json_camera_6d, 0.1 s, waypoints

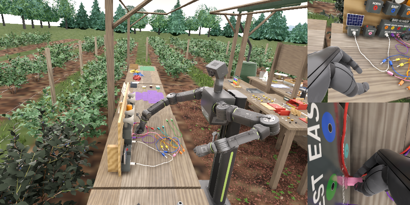R -169 276 1779, -63 64 -44, 15 66 74, 0, tips 4 31 103, 14 47 106, 5 38 53, -8 36 47, -19 35 43. L 283 304 1276, -3 35 94, 98 -17 9, 12, tips 12 -22 104, 13 -56 105, 5 -37 62, -8 -34 55, -18 -32 50. Base. Camera 1739, 5 -93 -35
{"right": {"position": [-0.169, 0.276, 1.779], "rotation": [-0.758, -0.400, 0.515, 0.151, 0.661, 0.735], "gripper": 0.000, "thumb": [0.004, 0.031, 0.103], "index": [0.014, 0.047, 0.106], "middle": [0.005, 0.038, 0.053], "ring": [-0.008, 0.036, 0.047], "little": [-0.019, 0.035, 0.043]}, "left": {"position": [0.283, 0.304, 1.276], "rotation": [-0.191, -0.921, 0.339, 0.981, -0.170, 0.090], "gripper": 0.012, "thumb": [0.012, -0.022, 0.104], "index": [0.013, -0.056, 0.105], "middle": [0.005, -0.037, 0.062], "ring": [-0.008, -0.034, 0.055], "little": [-0.018, -0.032, 0.050]}, "base": [0.000, 0.000, 0.000]}

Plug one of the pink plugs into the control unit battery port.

{"right": {"position": [-0.173, 0.273, 1.776], "rotation": [-0.736, -0.572, 0.363, 0.141, 0.394, 0.908], "gripper": 0.000, "thumb": [0.019, 0.059, 0.090], "index": [0.020, 0.016, 0.089], "middle": [0.005, 0.038, 0.053], "ring": [-0.008, 0.036, 0.048], "little": [-0.018, 0.035, 0.043]}, "left": {"position": [0.283, 0.305, 1.275], "rotation": [-0.197, -0.923, 0.330, 0.980, -0.176, 0.093], "gripper": 0.013, "thumb": [0.012, -0.022, 0.105], "index": [0.013, -0.056, 0.105], "middle": [0.006, -0.037, 0.061], "ring": [-0.008, -0.034, 0.055], "little": [-0.017, -0.032, 0.050]}, "base": [0.000, 0.000, 0.000]}
